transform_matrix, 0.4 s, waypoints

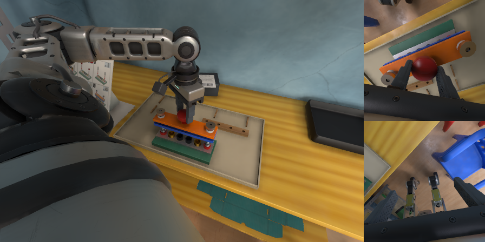R 393 -91 332, 0 0 -100, 0 -100 0, 110. L 326 367 164, 0 1 -100, 11 99 1, 46. Base. Head 53 45. Camera 89 65 511, 43 57 -70, 80 -60 0
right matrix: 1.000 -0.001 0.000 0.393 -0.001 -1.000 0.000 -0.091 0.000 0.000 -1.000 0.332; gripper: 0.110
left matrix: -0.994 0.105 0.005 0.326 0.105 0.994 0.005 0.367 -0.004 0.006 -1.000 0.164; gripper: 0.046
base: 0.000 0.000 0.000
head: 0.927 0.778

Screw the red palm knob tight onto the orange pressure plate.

right matrix: 1.000 -0.001 0.000 0.393 -0.001 -1.000 0.000 -0.091 0.000 0.000 -1.000 0.331
left matrix: -0.919 -0.393 0.006 0.327 -0.393 0.919 0.002 0.367 -0.006 -0.001 -1.000 0.165; gripper: 0.061
base: -0.001 0.000 0.000
